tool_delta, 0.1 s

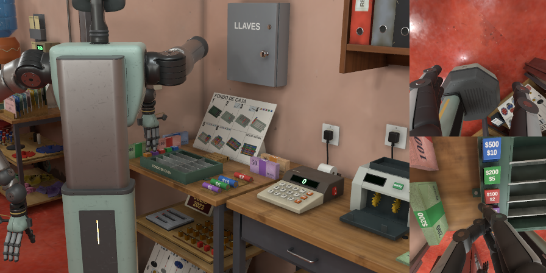R -252 633 2174, 2 100 0, 66 -2 -75, 0, tips 0 19 139, 23 9 155, 0 33 158, -23 9 156. L -728 945 1778, 0 100 0, 23 0 97, 126, tips 0 76 145, 23 -74 147, 0 -74 147, -23 -74 147. Base. Camera 1518, 0 26 96, 100 0 0

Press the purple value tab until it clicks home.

R500502512500500500500t500513487i500501500m500478498r500500500 L500500500500500500500 B500500500
